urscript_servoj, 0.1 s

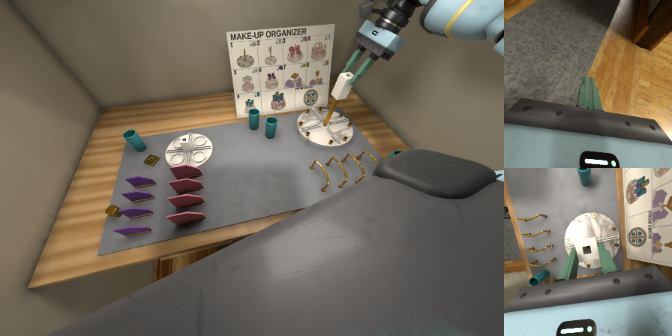R joints -37 114 66 64 -60 92 -85, 529 -524 1020, 6 35 -94, 99 -14 1, 35. L joints 29 18 -113 37 -84 45 -156, -161 267 388, -82 0 -57, 0 100 0, 0. Torso joints 399. Base. Head -25 56. Camera 181 -30 1291, 51 -24 -83, -42 -91 0
servoj([-0.6413, 1.9857, 1.1436, 1.1183, -1.0469, 1.6032, -1.4782]) # right
rq_move(174) # right
servoj([0.5109, 0.3127, -1.9778, 0.6519, -1.4721, 0.7880, -2.7285]) # left
rq_move(255) # left
set_torso([0.399])
set_base([0.000, 0.000, 0.0000])
set_head([-0.4367, 0.9766])

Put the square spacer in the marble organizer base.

servoj([-0.6578, 1.9789, 1.1332, 1.1293, -1.0494, 1.5762, -1.4845]) # right
rq_move(255) # right
servoj([0.5116, 0.3131, -1.9786, 0.6540, -1.4730, 0.7882, -2.7260]) # left
rq_move(254) # left
set_base([0.000, 0.000, -0.0001])
